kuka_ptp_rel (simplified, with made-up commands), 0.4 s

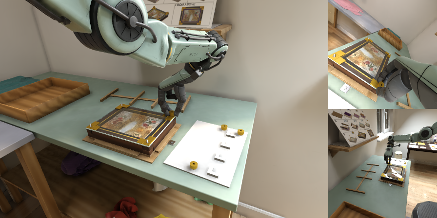R joints -9 44 37 36 -91 -107, 646 211 71, 0 0 -100, -41 91 0, 11, tips 20 40 148, 31 71 150, 8 71 150, -13 49 78. Torso joints 740. Base. Camera 242 -281 411, 53 71 -46, 79 -61 -3

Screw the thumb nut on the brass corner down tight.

PTP_REL {A1 1.05, A2 -10.10, A3 18.63, A4 1.05, A5 4.44, A6 20.49}
GRIP(0.0)
SET_thumb({thumb_x 0.3, thumb_y 6.2, thumb_z -2.7})
SET_index({index_x -0.4, index_y -2.4, index_z -1.3})
SET_middle({middle_x 0.2, middle_y -2.3, middle_z -1.6})
SET_ring({ring_x 0.0, ring_y 0.1, ring_z -4.0})
